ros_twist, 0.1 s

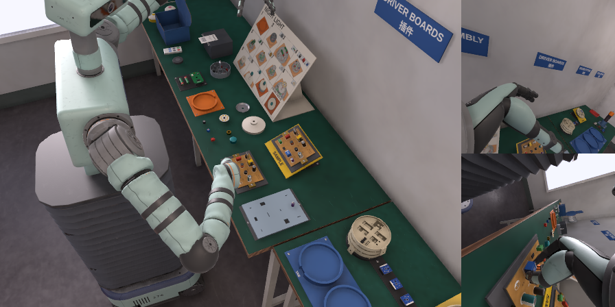R 393 -127 30, 51 10 -85, -10 99 5, 7, tips 13 25 105, 13 52 105, 5 38 53. L 522 78 495, -9 -89 -44, -100 10 1, 81, tips 13 10 103, 18 -89 104, 3 -89 105. Base. Camera 142 -865 1056, 19 62 -76, 95 -31 -1

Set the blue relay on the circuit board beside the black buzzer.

right_twist: {linear: {x: 0.000, y: 0.000, z: 0.000}, angular: {x: 0.00, y: 0.00, z: 0.00}}
right_gripper: {position: 0.000}
right_thumb: {thumb_x: -0.005, thumb_y: -0.053, thumb_z: 0.015}
right_index: {index_x: -0.009, index_y: 0.054, index_z: 0.019}
right_middle: {middle_x: 0.000, middle_y: 0.000, middle_z: 0.000}
left_twist: {linear: {x: 0.000, y: 0.000, z: 0.000}, angular: {x: 0.00, y: 0.00, z: 0.00}}
left_gripper: {position: 0.081}
left_thumb: {thumb_x: 0.000, thumb_y: 0.000, thumb_z: 0.000}
left_index: {index_x: 0.000, index_y: 0.000, index_z: 0.000}
left_middle: {middle_x: 0.000, middle_y: 0.000, middle_z: 0.000}
cmd_vel: {linear: {x: 0.000, y: 0.000}, angular: {z: 0.00}}
